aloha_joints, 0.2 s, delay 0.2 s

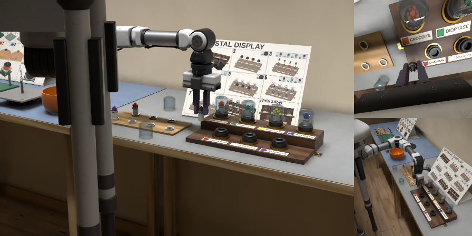R joints 10 90 87 111 89 92 90, 434 -426 893, 1 0 -100, -51 -86 0, 21. Torso joints 617. Base. Camera -1148 -323 1355, 96 -2 -29, -2 -100 0
[0.181, 1.577, 1.526, 1.931, 1.555, 1.612, 1.567, 0.19, 0.617, 0.000, 0.000, 0.000]

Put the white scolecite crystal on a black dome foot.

[0.445, 1.592, 1.507, 1.698, 1.550, 1.629, 1.535, 0.16, 0.622, 0.000, 0.000, 0.000]
